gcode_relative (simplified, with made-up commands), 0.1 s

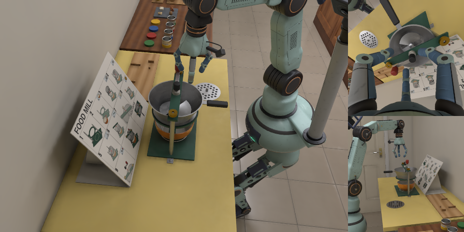R 407 86 311, -1 -5 -100, 98 17 -1, 60, tips 0 -38 146, 33 19 147, -33 19 146. Base. Camera 682 814 882, -21 -67 -71, -97 26 4

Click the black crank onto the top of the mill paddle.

G91 G1 X-11.1 Y4.3 Z3.3 A0.0 B0.0 C0.0 S60.1
